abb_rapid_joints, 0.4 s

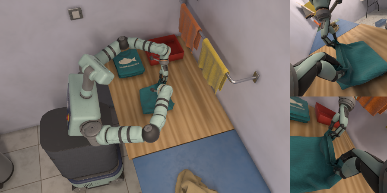R joints 119 52 -87 94 -99 63 -167, 577 -12 919, -15 1 -99, 74 66 -11, 3, tips 11 36 102, 19 50 105, 4 53 105. L joints 102 60 -69 76 152 -91 -7, 589 139 918, -26 2 -97, -23 97 8, 2, tips 14 -35 103, 18 -51 105, 3 -50 105. Torso joints 119. Base. Camera 248 -895 2265, 12 56 -82, 97 -22 0
T_ROB_R: MoveAbsJ [119.0,52.3,-87.3,94.5,-98.6,62.8,-167.4], vmax, fine, tool0;
T_ROB_R: g_MoveTo 3.1;
T_ROB_R: Set_thumb [11.3,35.7,102.4];
T_ROB_R: Set_index [19.0,50.2,105.2];
T_ROB_R: Set_middle [3.6,52.6,105.0];
T_ROB_L: MoveAbsJ [101.5,59.6,-69.1,76.2,151.7,-91.5,-7.0], vmax, fine, tool0;
T_ROB_L: g_MoveTo 2.5;
T_ROB_L: Set_thumb [14.0,-35.4,102.8];
T_ROB_L: Set_index [17.5,-50.9,105.1];
T_ROB_L: Set_middle [3.3,-50.0,104.7];
Set_torso [119.0];
Set_base [0.0,0.0,0.0];

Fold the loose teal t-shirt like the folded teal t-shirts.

T_ROB_R: MoveAbsJ [116.2,50.0,-88.3,90.1,-99.1,61.3,-167.6], vmax, fine, tool0;
T_ROB_R: g_MoveTo 0.0;
T_ROB_R: Set_thumb [14.7,50.1,95.9];
T_ROB_R: Set_index [17.2,36.8,100.0];
T_ROB_R: Set_middle [3.7,45.0,102.1];
T_ROB_L: MoveAbsJ [100.2,54.7,-70.0,67.6,152.5,-94.3,-9.5], vmax, fine, tool0;
T_ROB_L: g_MoveTo 0.0;
T_ROB_L: Set_thumb [15.1,-50.5,95.8];
T_ROB_L: Set_index [16.8,-36.1,99.1];
T_ROB_L: Set_middle [3.7,-43.2,101.8];
